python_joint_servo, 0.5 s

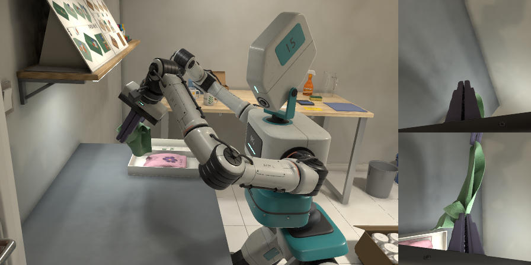R joints 120 35 -79 97 91 -88 -18, 532 -100 272, 57 19 -80, 82 -18 54, 3. L joints 106 28 -62 81 86 -95 124, 575 94 272, 46 -30 -83, 80 -27 54, 2. Torso joints 195. Base. Camera 451 1064 632, -10 -94 -33, -99 9 5
right.servo_j([2.091, 0.611, -1.387, 1.701, 1.595, -1.532, -0.306])
right.gripper.move(0.003)
left.servo_j([1.851, 0.486, -1.087, 1.412, 1.505, -1.666, 2.162])
left.gripper.move(0.002)
torso.move(0.195)
base.move(0.000, 0.000, 0.000)

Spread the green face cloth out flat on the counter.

right.servo_j([2.092, 0.609, -1.388, 1.700, 1.595, -1.535, -0.306])
right.gripper.move(0.004)
left.servo_j([1.850, 0.487, -1.086, 1.415, 1.503, -1.664, 2.165])
left.gripper.move(0.003)
